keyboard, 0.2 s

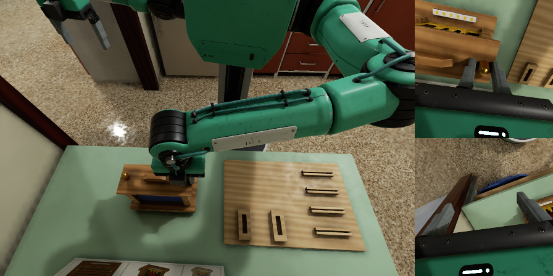R -348 320 528, 0 100 0, 97 0 -25, 110. L -69 494 185, 0 100 0, 100 0 -4, 27. Base. Camera 656, -2 85 53, 100 2 0

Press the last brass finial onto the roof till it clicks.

L> r1 z5
